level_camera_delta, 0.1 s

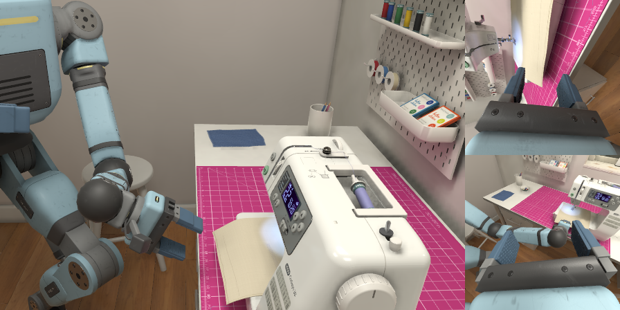R -334 268 648, 82 21 54, 58 -26 -78, 94. L -58 498 659, 88 47 6, -47 88 -6, 58. Camera 1334, 2 44 90, 100 -5 0

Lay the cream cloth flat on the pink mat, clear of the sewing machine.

R500500500 L507509475501495500500
